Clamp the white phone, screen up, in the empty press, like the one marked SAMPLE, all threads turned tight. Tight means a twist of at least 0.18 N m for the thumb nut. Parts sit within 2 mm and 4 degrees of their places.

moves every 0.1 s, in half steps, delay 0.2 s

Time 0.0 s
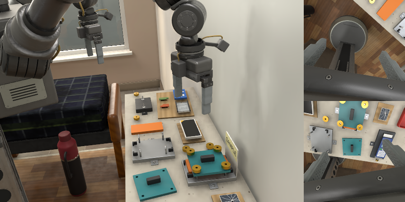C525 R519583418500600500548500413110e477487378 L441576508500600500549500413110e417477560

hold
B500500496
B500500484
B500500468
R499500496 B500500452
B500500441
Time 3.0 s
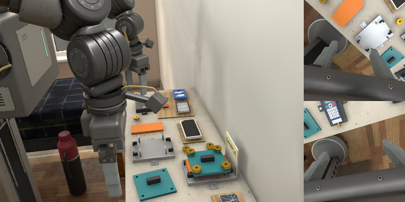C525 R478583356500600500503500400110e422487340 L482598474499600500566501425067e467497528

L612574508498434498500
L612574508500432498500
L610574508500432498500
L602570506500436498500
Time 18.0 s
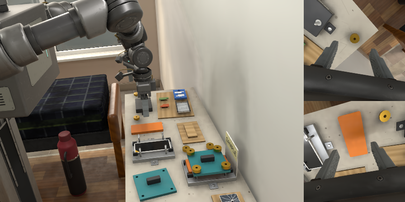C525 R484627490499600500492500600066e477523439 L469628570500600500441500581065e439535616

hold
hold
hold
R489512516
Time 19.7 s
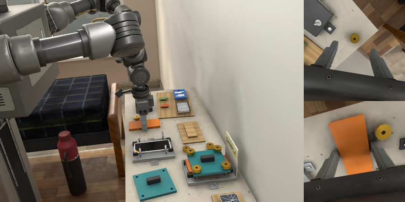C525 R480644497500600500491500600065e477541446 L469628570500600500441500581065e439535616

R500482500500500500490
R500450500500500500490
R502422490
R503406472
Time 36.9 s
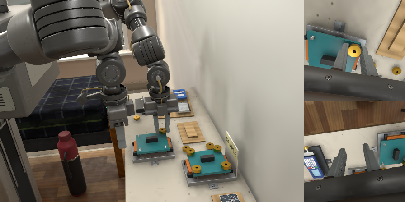C525 R470610418500600501482500598034e468516362 L498633465500600500600500502025e477532514

L500498500500626500500
L500498500500624500500
L500498500500616500500
L500498500500578500500
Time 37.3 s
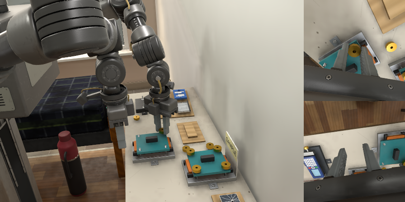C525 R470610418500600500482500598034e468516362 L498633465500600500568500427025e476531514

L500498500500536500500
hold
hold
L500498500500500500510
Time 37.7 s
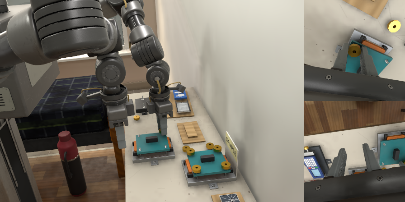C525 R470610418500600501482500598034e468516362 L498633465500600500529500404025e475527511

L500498500500500500509
hold
hold
L500500502500492500500
L500500502500452500500
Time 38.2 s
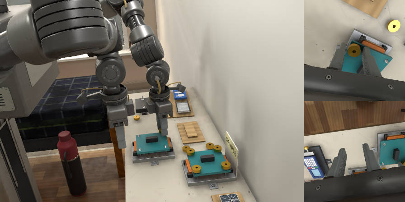C525 R470610418500600501482500598034e468516362 L499633465500600500529500404034e475527511

L500500500500410500500
L500500500500382500500
L500500500500376500500
L500500500500376500500
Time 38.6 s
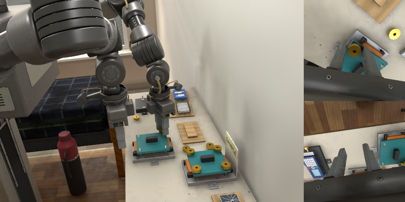C525 R470610418500600501482500598034e468516362 L499633465500600500555500417034e476529513

L498500500500378500500
L500500500500376500500
L500500500500374498500
L500502500500374500500
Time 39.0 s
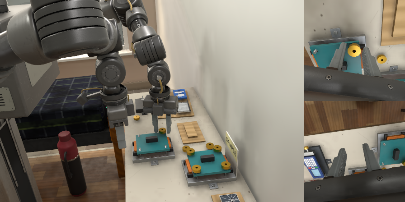C525 R470610418500600501482500598034e468516362 L498633465499600500599501485034e478535516

L500500500500376500500e503516507
L500500502500376500500e500498500
L498500500502376500500
L498500500500376500500e498498500
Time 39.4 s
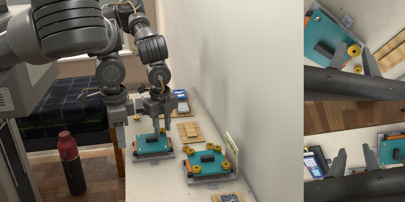C525 R470610418500600501482500598034e468516362 L499633465500600499570501572034e478541518

L500502500500374500500e498498498
L502498502500374500500e500494502
L500496500500376500500e500496500
L498500500500376500500e500502500
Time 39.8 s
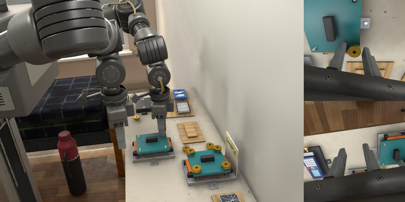C525 R470610418500600500482500598034e468516362 L498633465500600500503500600034e478541518

L500500500500376500500e498502498
L500500500500374500500e500500500
L500500500500374500500e500500500
L500500500500376500500e500502500
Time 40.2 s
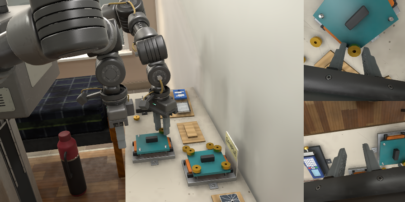C525 R470610418500600501482500598034e468516362 L498633465500600500428500570034e478541518

L500498500500376500500e500498500
L500498500500376500500e500502500
L500500500500376500500e502500500
L500500500500376500500e502500500
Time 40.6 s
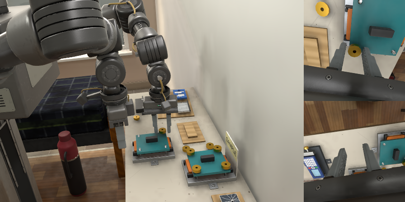C525 R470610418500600501482500598034e468516362 L499633465500600500400500492034e478541518

L500500502500376500500e500496500
L498502502500376500500
L498500500500384500500
L500500500500422500500
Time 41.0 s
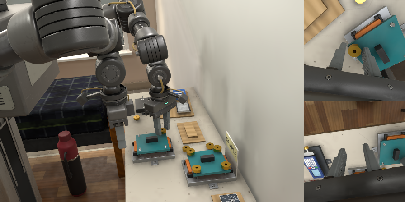C525 R470610418500600500482500598034e468516362 L499633465500600500440500420034e478541518

L500500500500466500500
hold
hold
L500500500500500500467
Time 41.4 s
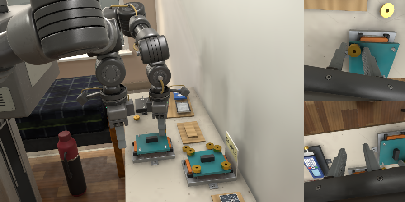C525 R470610418500600501482500598034e468516362 L499633465500600500491500400034e479544518

hold
hold
hold
L500500500500508500500
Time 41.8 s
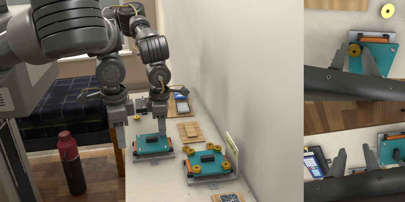C525 R470610418500600501482500598034e468516362 L499633465500600500491500400024e479544518

L500500500500546500500
L500500500500588500500e500474498
L500500500500614500500
L500500500500618500500
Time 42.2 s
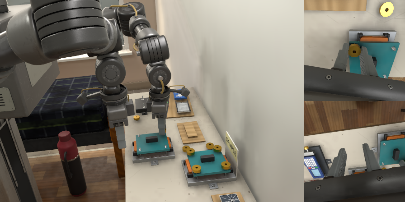C525 R470610418500600501482500598034e468516362 L499633465500600500481500402024e479544518

L500500500500618500500e496464491
L500500500500620500500
L500500500500620500500
L500500500502620500500
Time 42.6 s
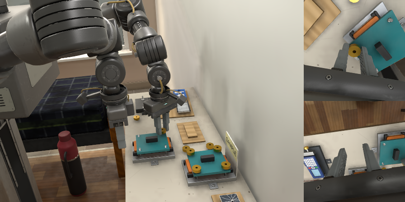C525 R470610418500600501482500598034e468516362 L499633465500600500418500443023e478538517

L500500500500620500500
L500500500500620500500e498490498
L502500500500620500500e500502498
L502500500500618500500e502504502
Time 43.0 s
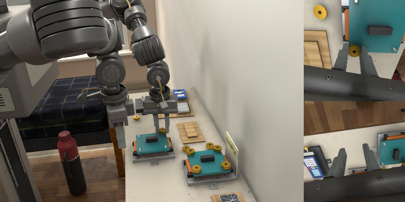C525 R470610418500600500482500598034e468516362 L498633465500600500405500531023e477532514

L502500500500620498500e500500500
L502500500500620498500e500500500
L502500500500622500500e500500500
L502500500500620500500e500500500
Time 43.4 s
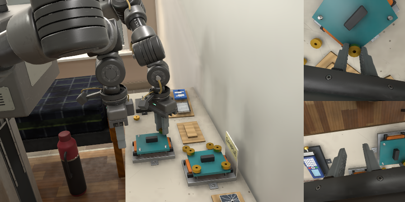C525 R470610418500600500482500598034e468516362 L498633465500600500455500589023e477532514

L502500500500620500500e500496502
L502500500500620500500e500500500
L502500500500620500500e501502504
L502500500500618500500e500500500
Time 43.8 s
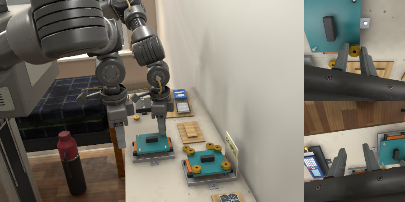C525 R470610418500600500482500598034e468516362 L498633465500600500524500597023e477532514

L502500500500620500500e500498502
L502500500500620500500e500500500
L500500500500622500500e500496502
L500500500500618500500e500498500
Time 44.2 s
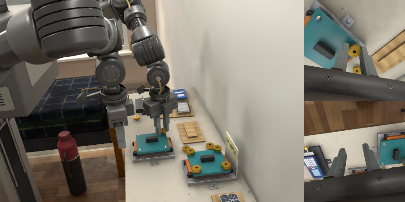C525 R470610418500600501482500598034e468516362 L498633465500600500592500540023e477532514

L500500500500620500500e500500500
L500500500500620500500e501502504
L500500500500620500500e500500500
L500500500500620500500
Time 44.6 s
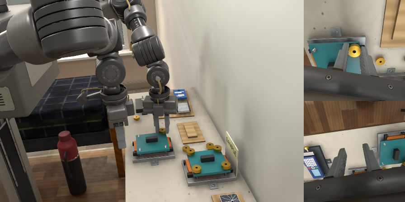C525 R470610418500600501482500598034e468516362 L498633465500600500596500471023e477532514

L500500500500620500500
L500500500500614500500
L500500500500574500500
L500500500500532500500
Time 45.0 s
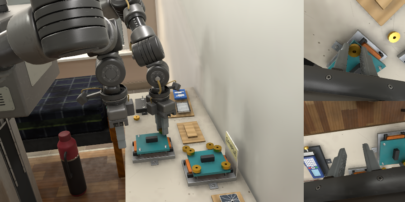C525 R470610418500600500482500598034e468516362 L499633465500600500536500407023e476528512

hold
hold
hold
L500500500500500500510
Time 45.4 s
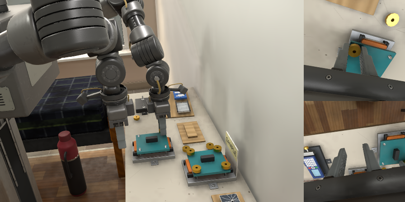C525 R470610418500600500482500598034e468516362 L499633465500600500514500401023e475527512

hold
hold
hold
L500500500500474500500
L500500500500430500500
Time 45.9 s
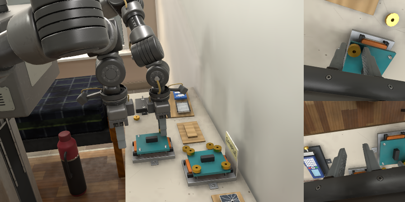C525 R470610418500600501482500598034e468516362 L499633465500600500513500401033e475527511

L500500500500392500500
L500500502500378500500
L500500502500376500500
L498500502500374500500
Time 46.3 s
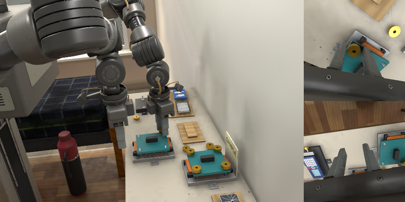C525 R470610418500600501482500598034e468516362 L498633465500600500551500414033e476530513

L498500500500374500500
L500500500500374500500
L500500500500374500500
L500500500500374500500e501516504
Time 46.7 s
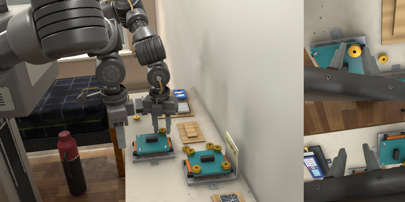C525 R470610418500600501482500598034e468516362 L498633465500600500598500480033e478537516

L500500500500374500500e503506505
L500500500500376500500e498502500
L500500500500376500500e502502502
L500500502500374500500e500500502
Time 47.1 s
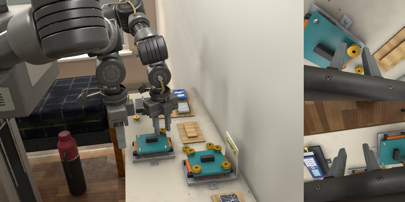C525 R470610418500600501482500598034e468516362 L499633465500600500580500561033e478541518

L500498500500374500500e500494500
L498500500500374500500e500500500
L500498500500374500500e500500500
Re500498500 L500500500500374500500e500500498
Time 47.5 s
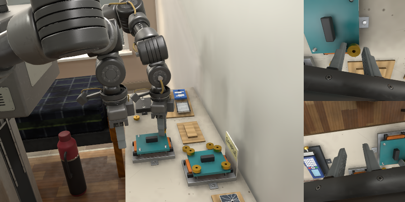C525 R470610418500600500482500598034e468516362 L498633465500600500508500600033e478541518

L500502500500376500500e500502500
L498502500502374500500e500506498
L500496500500374500500e498492498
L500500502500374500500
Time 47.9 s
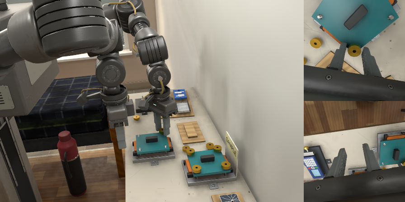C525 R470610418500600500482500598034e468516363 L498634465500600500430500572033e478541518

L500500502500374500500e502500502
L500500500500374500500e500496498
L500498500500374500500e498498498
L498500500500374500500e500500500
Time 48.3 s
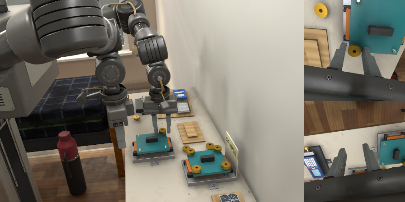C525 R470610418500600501482500598034e468515362 L498633465500600500400500496033e479542518

L500500500500400500500
L500500502500444500500
hold
hold
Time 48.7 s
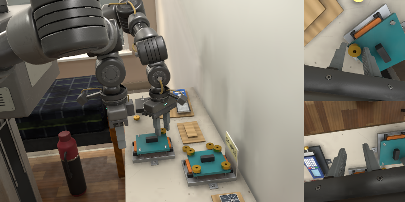C525 R470610418500600501482500598034e468516362 L499633465500600500434500425033e478541518

hold
L500500500500502500467
hold
hold
hold
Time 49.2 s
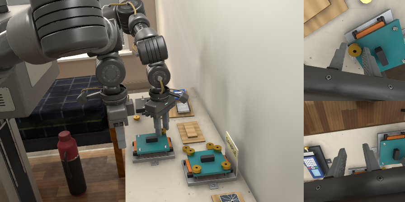C525 R470610418500600501482500598034e468515362 L498633465500600500440500420033e478542518

L502500500500508500500
L500500500500546500500e499482496
L500500500500590500500
L500500500500618500500
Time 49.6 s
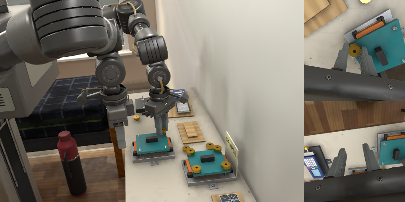C525 R470610418500600501482500598034e468515362 L498633465500600500438500421023e478542518

L500500500500624500500e494466487
L500500500500626500500
L500498500500626500500
L500498500500626500500e496482491
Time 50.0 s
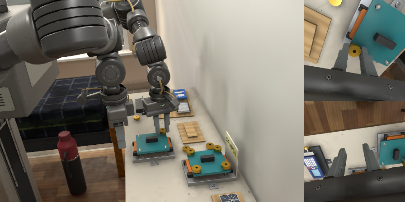C525 R470610418500600501482500598034e468515362 L498633465500600500402500479023e478536516

L500498500500626500500e498494498
L500498500500626500500e500500500
L500498500500624500500e498494498
L500498500500626500500e500500500
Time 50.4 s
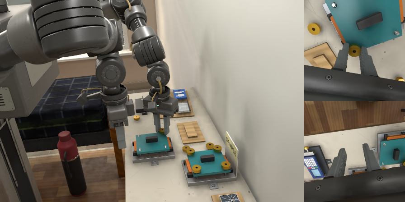C525 R470610418500600501482500598034e468515363 L499633465500600500420500559023e477532515

L500498500500626500500e501502504
L500498502500626500500e502506502
L500498502500626500500
L500498502500624500500e500500500
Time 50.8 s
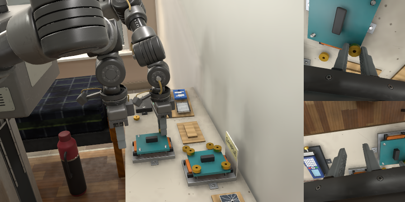C525 R470610418500600501482500598034e468515362 L499633465500600500490500600023e477532514

L500498502500626500500e500500500
L500498502500626500500e500500500
L500498502500626500500e500496502
L500498502500624500500e501502504
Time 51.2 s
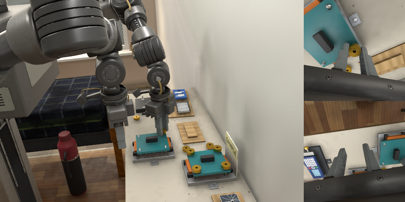C525 R470610418500600501482500598034e468515362 L499633465500600500568500573023e477533514

L500498502500624500500e500498500
L500498502500626500500e500494502
L500498502500626500500e500494502
L500498502500626500500
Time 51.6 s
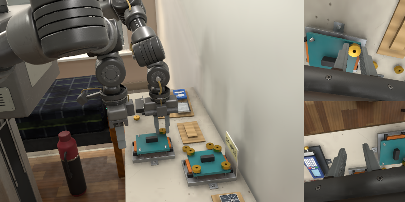C525 R470610418500600501482500598034e468515362 L498633465500600500600500498023e477532514

L502498502500626500500
L502498502500626500500
L502498502500618500500
L502498502500578500500
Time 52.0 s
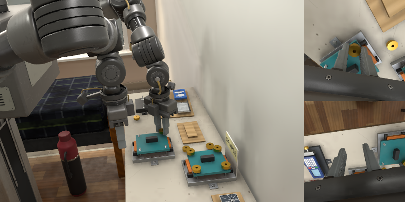C525 R470610418500600501482500598034e468515362 L498633465500600500564500424023e476530513

L502498502500536500500
hold
hold
L502498502500498500510
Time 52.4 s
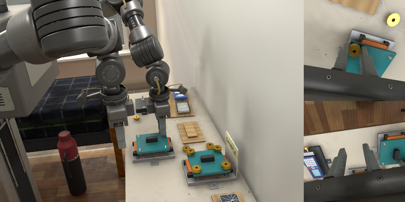C525 R470610418500600501482500598034e468515363 L498633465500600500514500401023e474526510

hold
hold
hold
L498500500500492500500
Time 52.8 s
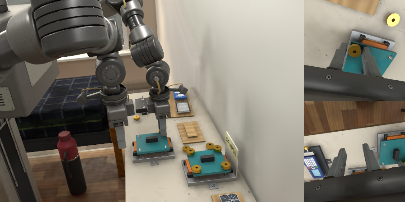C525 R470610418500600501482500598034e468515362 L499633465500600500514500401033e474526510

L498500498500454500500
L500500500500410500500
L500500500500380500500
L500500502500374500500
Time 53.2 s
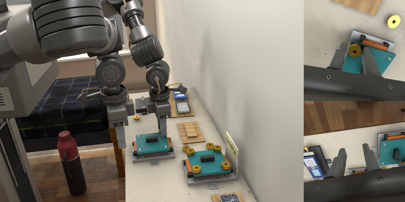C525 R470610418500600501482500598034e468515362 L498633465500600500524500403033e475526511

L500500500500376500500
L500500500500374500500
L498500498500374500500
L500500500500374500500
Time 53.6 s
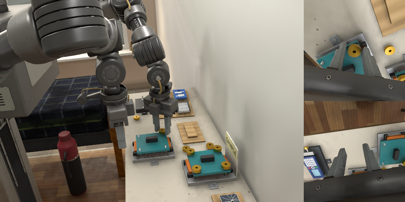C525 R470610418500600501482500598034e468515362 L499633465500600500587500451033e477532515

L500500500500376500500
L500500500500376500500
L500500500502376500500e504514503
L500500500502376500500e500498498
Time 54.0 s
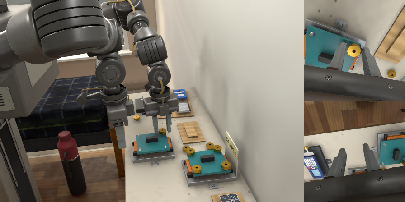C525 R470610418500600501482500598034e468515362 L499633465500600500594500533033e478539517

L498500500502376500500e501492496
L498500500500374498500e502500502
L500498500500374498500e502498502
L500502502500374500500e502502502
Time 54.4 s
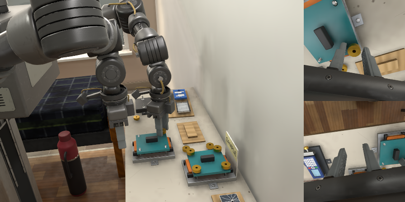C525 R470610418500600501482500598034e468515362 L498633465499600500529500596033e478541518

L502498500500374500500e502500502
L500498500500374500500e500498500
L498500500500374500500e502502502
L500498500500374500500e500500500
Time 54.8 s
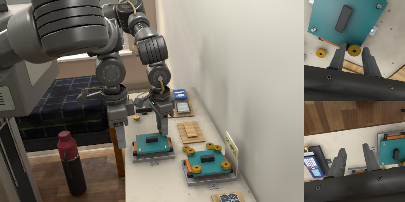C525 R470610418500600501482500598034e468515363 L499633465500600500457500590033e478541518

L500502500500374500500e500496498
L500500500500374500500e498502498
L500498500500374500500e502498502
L498502500500374500500e502500502
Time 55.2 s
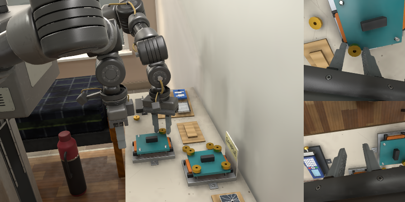C525 R470610418500600500482500598034e468515362 L499633465500600500404500527033e478541518

L500500502500376500500e502500502
L500498500500384500500e498498498
L500500500500422500500
L500502500500466500500e499492496
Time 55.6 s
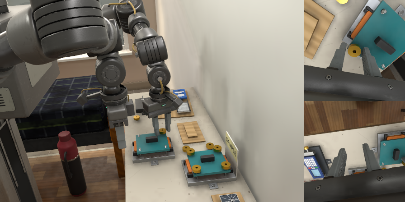C525 R470610418500600501482500598034e468515362 L498633465500600500416500446033e478541518

hold
L500498500
L498502502500500500500
hold
